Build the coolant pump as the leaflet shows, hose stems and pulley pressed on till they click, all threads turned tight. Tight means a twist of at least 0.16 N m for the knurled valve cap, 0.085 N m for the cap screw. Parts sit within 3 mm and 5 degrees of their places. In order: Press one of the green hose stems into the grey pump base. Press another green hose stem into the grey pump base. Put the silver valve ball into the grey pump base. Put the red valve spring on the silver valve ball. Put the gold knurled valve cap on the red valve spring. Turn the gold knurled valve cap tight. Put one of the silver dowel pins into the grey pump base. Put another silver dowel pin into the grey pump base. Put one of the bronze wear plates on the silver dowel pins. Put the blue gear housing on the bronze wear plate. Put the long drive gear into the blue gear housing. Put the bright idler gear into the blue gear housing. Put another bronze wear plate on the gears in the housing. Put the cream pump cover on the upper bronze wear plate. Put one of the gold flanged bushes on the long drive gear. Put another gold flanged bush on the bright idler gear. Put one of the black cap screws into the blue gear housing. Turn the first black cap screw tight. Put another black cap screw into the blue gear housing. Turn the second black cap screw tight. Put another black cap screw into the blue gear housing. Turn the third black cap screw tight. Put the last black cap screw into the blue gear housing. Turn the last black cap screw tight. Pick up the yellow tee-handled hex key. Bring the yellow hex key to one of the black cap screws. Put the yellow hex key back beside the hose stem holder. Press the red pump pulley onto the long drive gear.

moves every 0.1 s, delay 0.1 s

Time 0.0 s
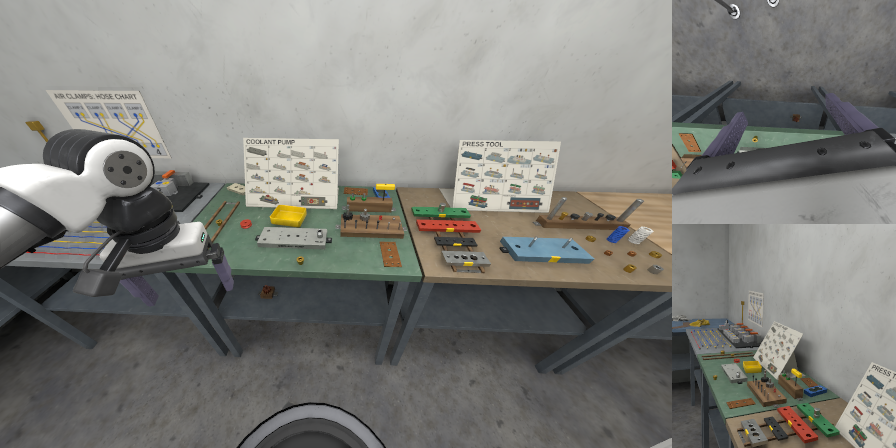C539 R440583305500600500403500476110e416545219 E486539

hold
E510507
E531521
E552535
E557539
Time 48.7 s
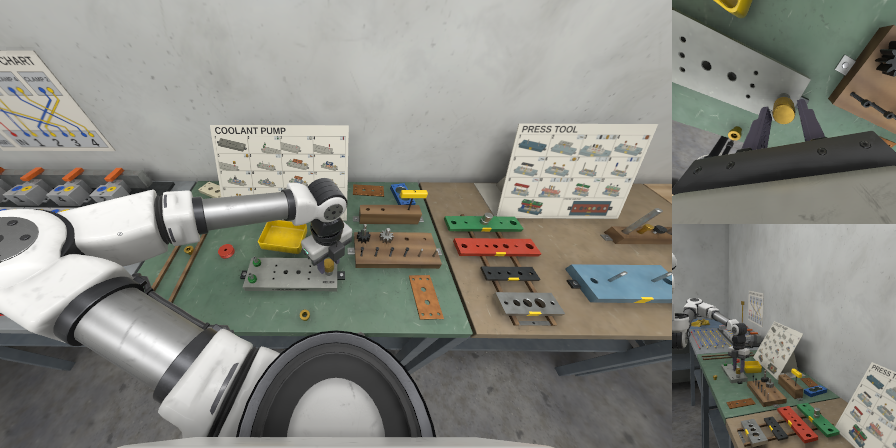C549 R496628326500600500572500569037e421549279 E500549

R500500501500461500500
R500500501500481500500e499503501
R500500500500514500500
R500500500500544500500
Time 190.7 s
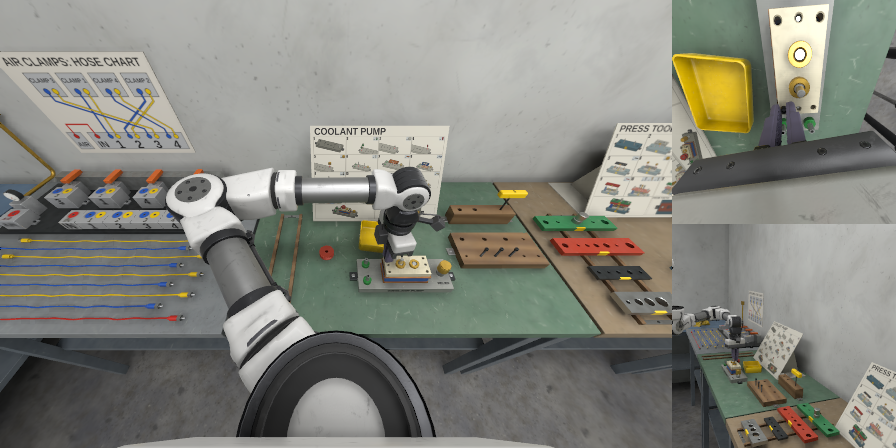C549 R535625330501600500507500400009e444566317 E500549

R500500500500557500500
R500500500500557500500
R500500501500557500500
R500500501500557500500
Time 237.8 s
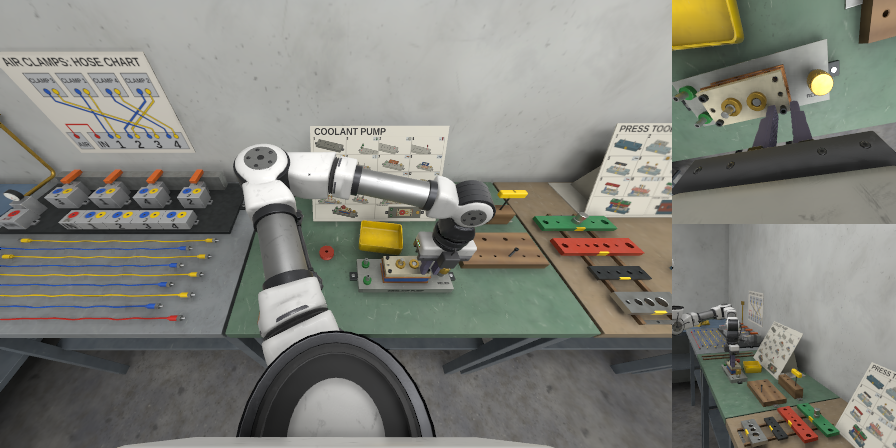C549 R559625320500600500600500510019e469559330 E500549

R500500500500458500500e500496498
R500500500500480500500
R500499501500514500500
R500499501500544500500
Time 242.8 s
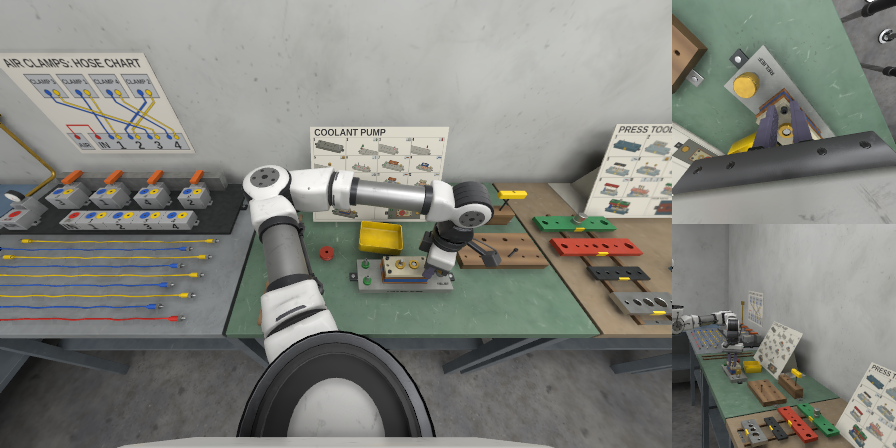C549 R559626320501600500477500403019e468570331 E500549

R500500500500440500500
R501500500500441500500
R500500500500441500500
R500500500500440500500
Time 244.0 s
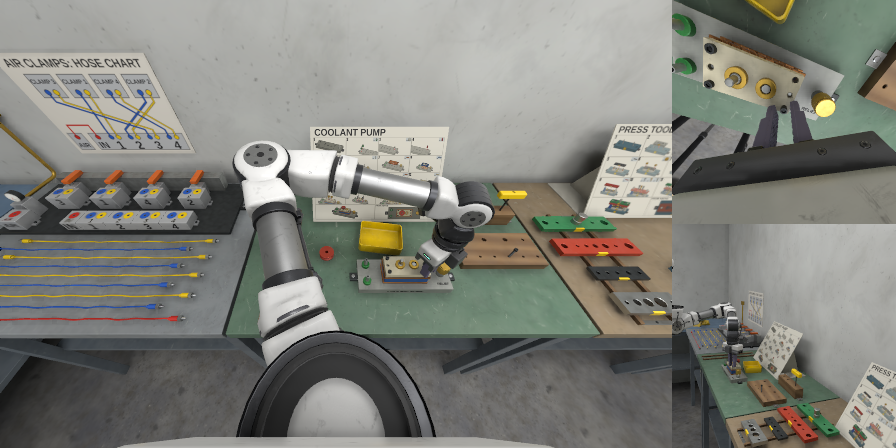C549 R559626320500600500580500560019e469558330 E500549

R500500501500543500500
R500500500500557500500
R500500500500560499500
R500500500500560499500e498514500
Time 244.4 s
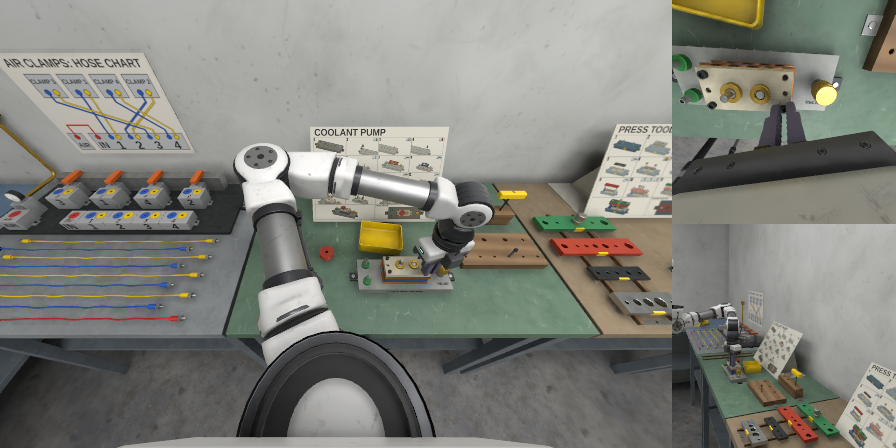C549 R559626320500600500600500505009e469561330 E500549

R501500500500560500500
R501500500500560500500
R501500500500560499500
R501500500500560499500
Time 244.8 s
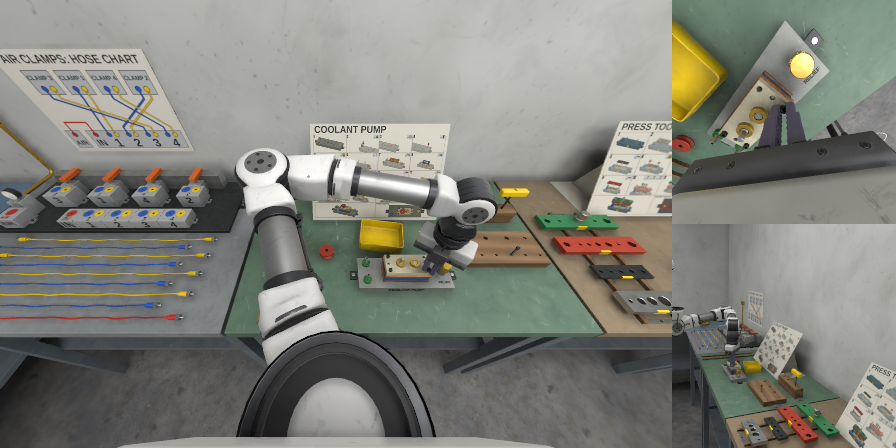C549 R559624320500600500567500426009e469563331 E500549

R501500500500560499500e499512501
R501500500500559499500
R501500500500559500500
R501500500500560500500
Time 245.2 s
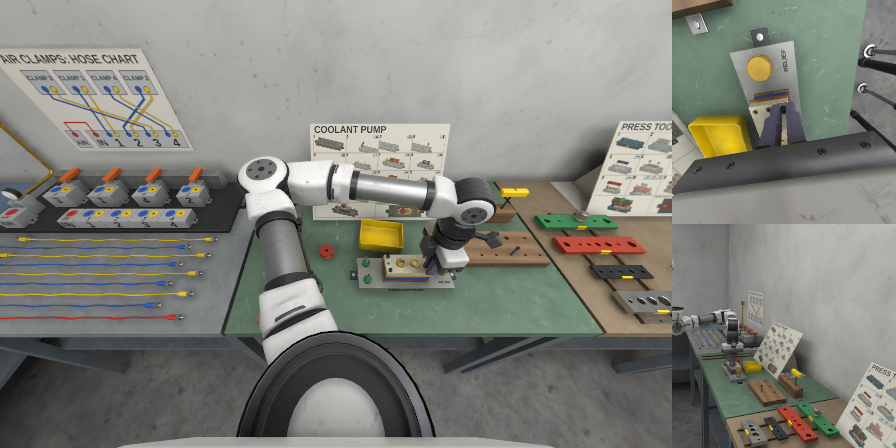C549 R559624320500600500484500401009e468567331 E500549

R501500500500560500500e500510501
R501500500499560500500
R501500499499560500500
R501500499500560500500
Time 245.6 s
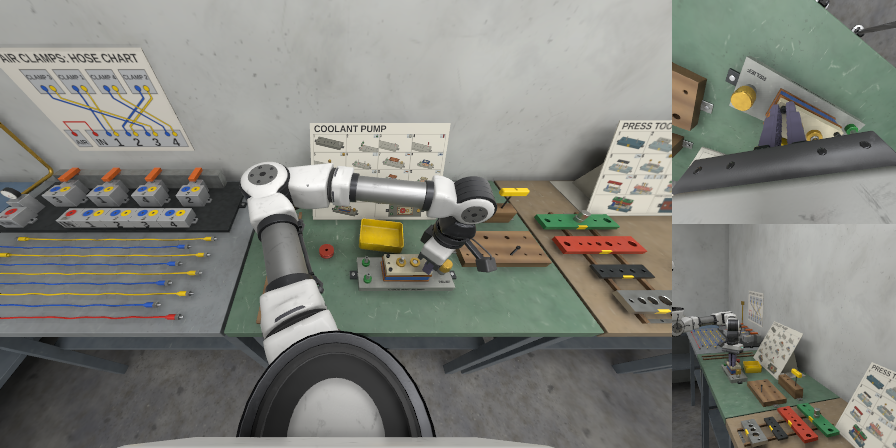C549 R559623320500600500413500450009e469570331 E500549

R501500499500560499500
R500500499500560500500
R500500500500560500500
R500500500500560500500e502510501
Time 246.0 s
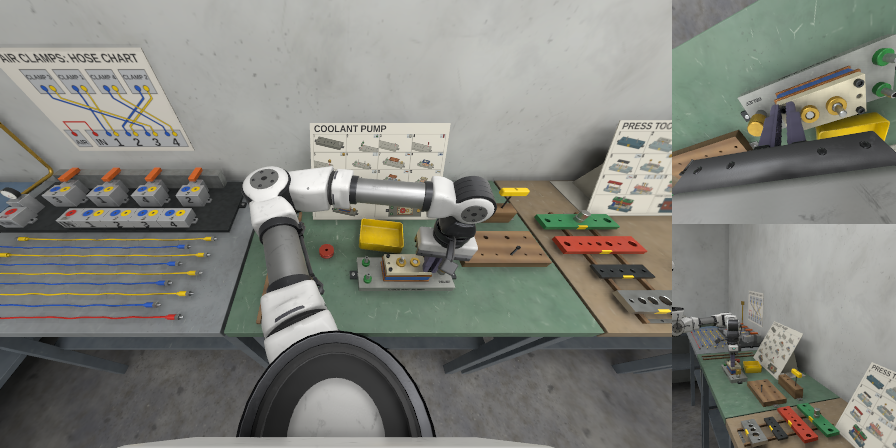C549 R559623320501600500407500537009e469573332 E500549

R500500500500559500500
R500500500500559500500
R500500500500557500510
R500500500500542500500
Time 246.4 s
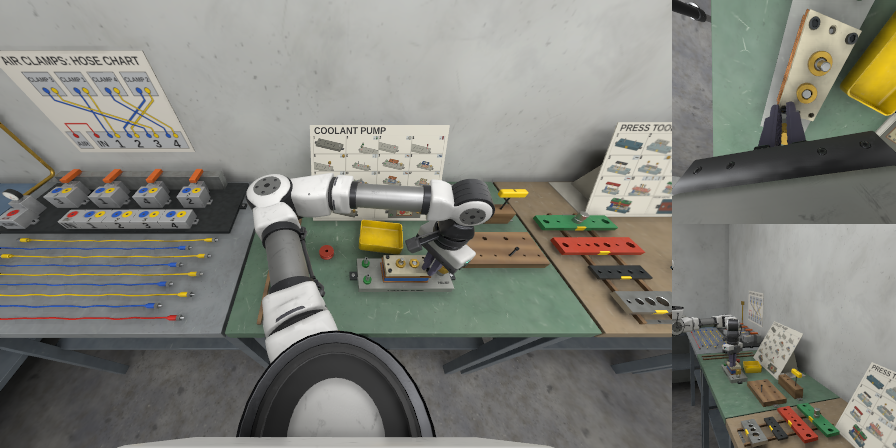C549 R559625320501600500459500591009e469576332 E500549

R500500500500524500500
R500500500500511500500
hold
hold
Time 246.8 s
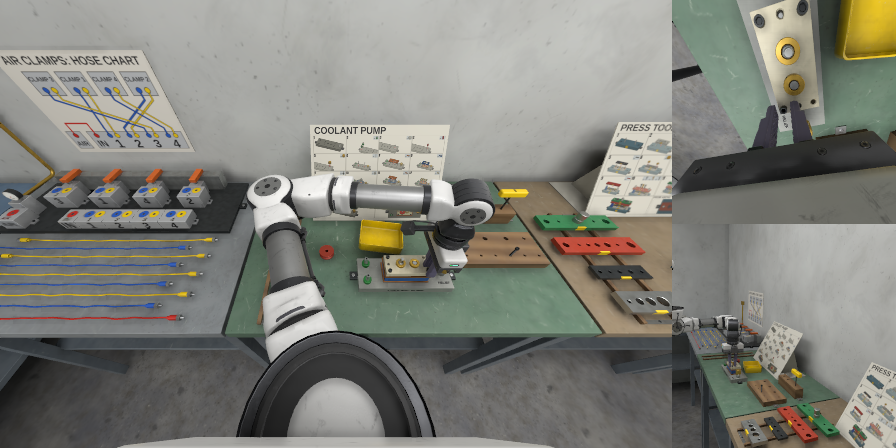C549 R559625320501600500502500600019e469577332 E500549

hold
hold
R500500500500477500500e501500500
R500500500500454500500
R500499500500446500500
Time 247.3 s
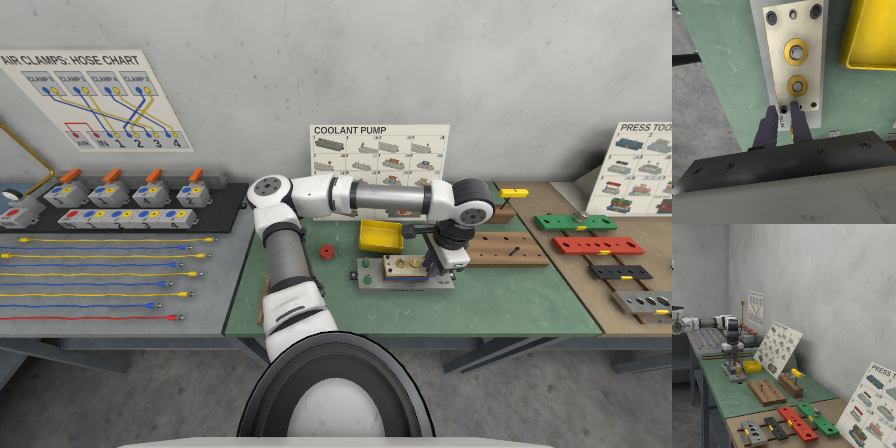C549 R559624320501600500469500595019e469576332 E500549

R499499500500445500500
R499500500500445500500
R500500500499445500500e500499500
R500500500499445500500
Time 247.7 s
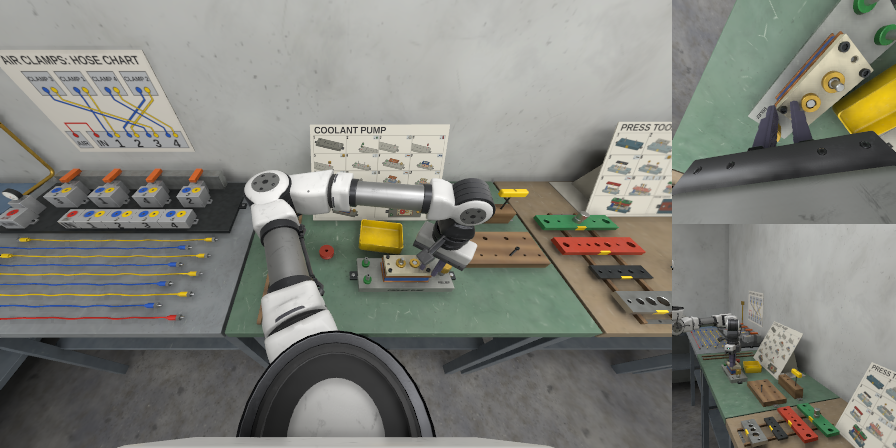C549 R559624320501600500414500551019e469574332 E500549

R500500500500445500500
R500500500500445500500
R500500500500445500500
R500500500500444500500
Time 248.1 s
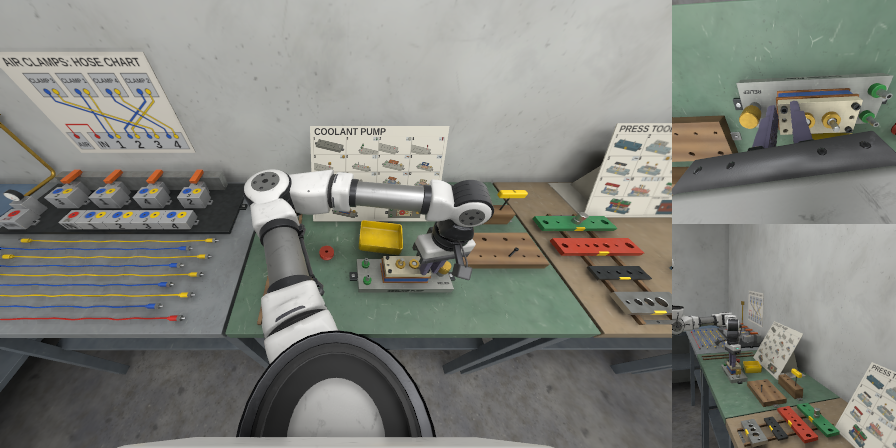C549 R559625320501600500407501462019e468573332 E500549

R500500499500444500500
R500500499500445500500
R500500500500445500500
R500500500500445500500
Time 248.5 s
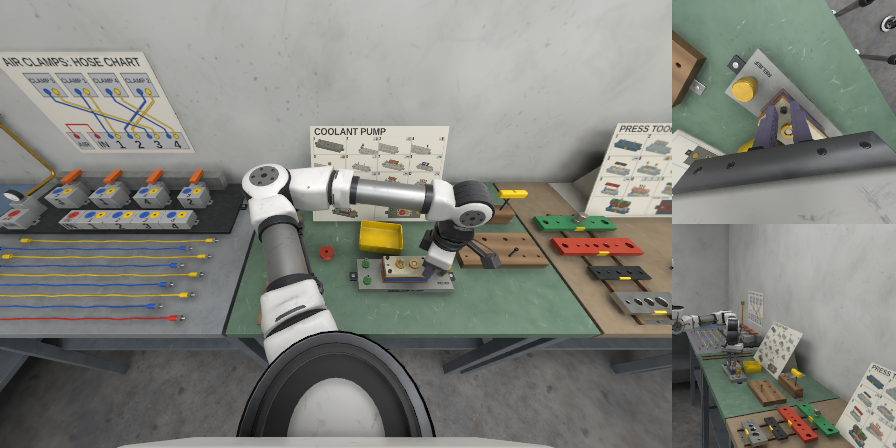C549 R559625320500600500456500410019e468570331 E500549

R500500500500445500500
R500500500500445500500
R500500500500445500500
R500500500500445500500
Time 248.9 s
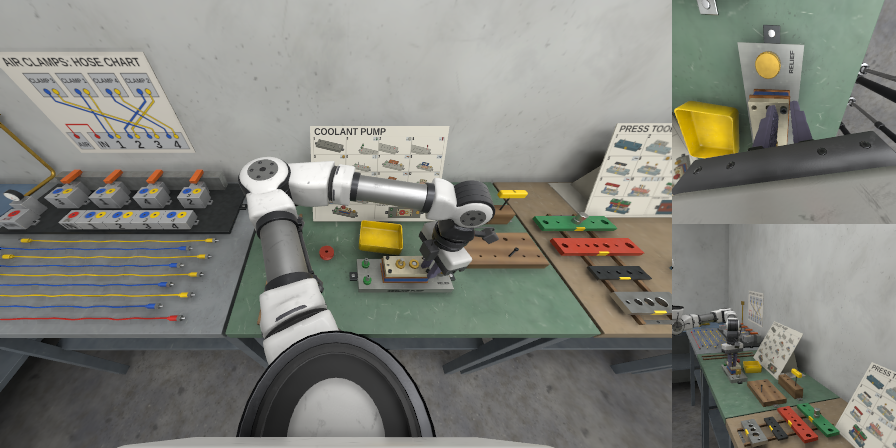C549 R559625320500600500545500411019e469565331 E500549

R500499500500445500500
R500500500500445500500e500493498
R501500500500445500500
R501500500500445500500
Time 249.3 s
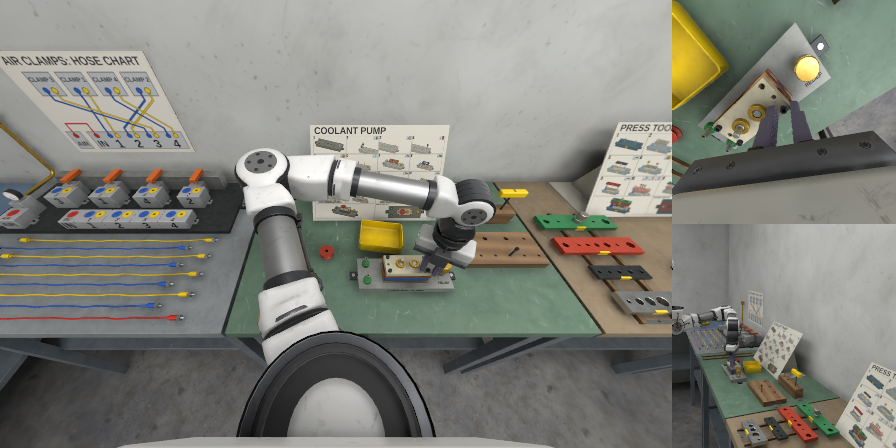C549 R559624320500600500596500472019e469560330 E500549

R500499500500445500500
R500500500500445500500e500493499
R500500501500447500481
R500500500500461500500
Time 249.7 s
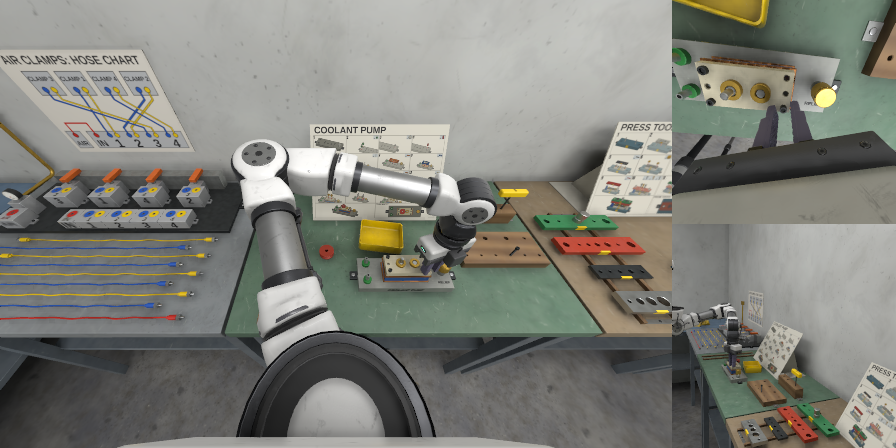C549 R559624320500600500586500551019e469557330 E500549

R500500500500481500500
R500500500500514500500
R500500501500544500500
R500500500500557500500
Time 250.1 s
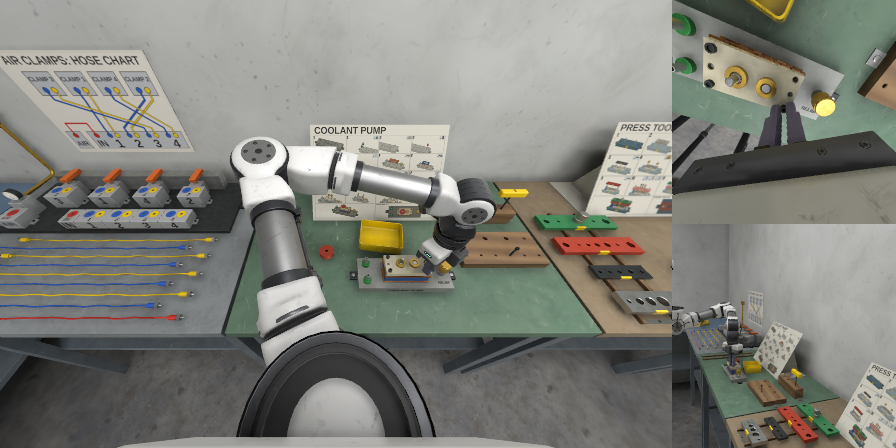C549 R559624320500600499592500538009e469557330 E500549

R500500500500560500500
R500500500500561499500e499515502
R501500500500560499500
R501500500500560499500
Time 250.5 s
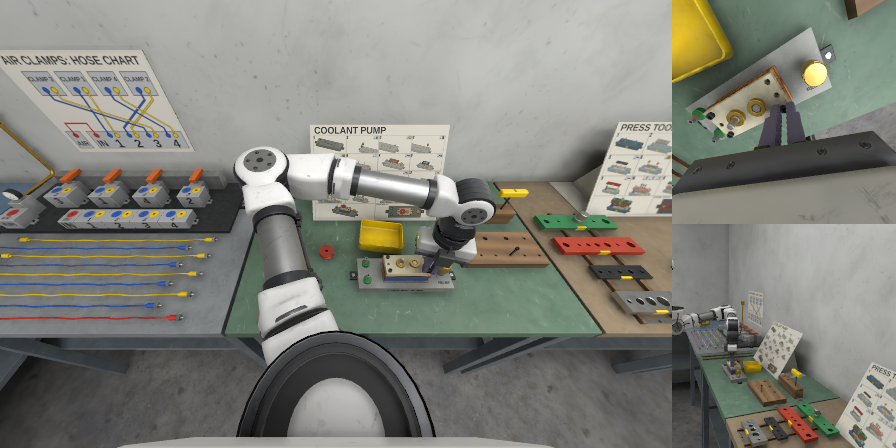C549 R559624320500600500588500452009e469562330 E500549

R501500500500560499500
R501500500500560499500
R501500500500560499500e499512501
R501500500500560499500
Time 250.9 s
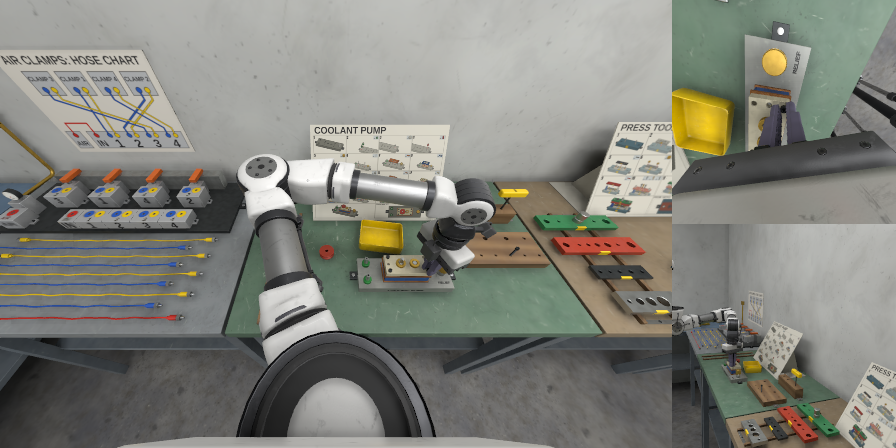C549 R559624320500600500517500402009e468566331 E500549

R501500500500559500500
R501500500500559500500
R501500500500560499500e500510500
R501500500499560499500
